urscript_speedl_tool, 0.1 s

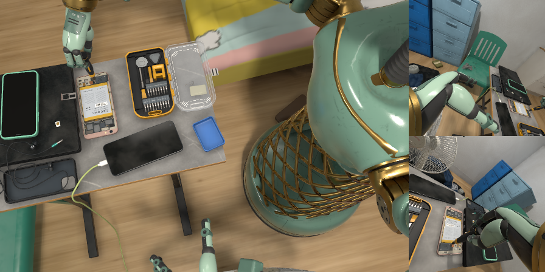R -242 740 398, -7 100 -7, -37 -9 -93, 5, tips 13 30 104, 20 49 105, 5 47 105. L -35 641 28, -38 45 81, 78 -32 54, 81, tips 13 10 103, 18 -89 104, 3 -89 105. Camera 853, 0 95 30, 100 0 0

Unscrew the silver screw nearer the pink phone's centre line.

speedl(in_tool([-0.006, 0.002, -0.020, 0.05, -0.03, 0.22]), a=5) # right
rq_move(255) # right
set_thumb([0.000, 0.000, 0.000]) # right
set_index([0.000, 0.000, 0.000]) # right
set_middle([0.000, 0.000, 0.000]) # right
speedl(in_tool([0.000, 0.000, 0.001, 0.00, 0.00, 0.00]), a=5) # left
rq_move(0) # left
set_thumb([0.000, 0.000, 0.000]) # left
set_index([0.000, 0.000, 0.000]) # left
set_middle([0.000, 0.000, 0.000]) # left
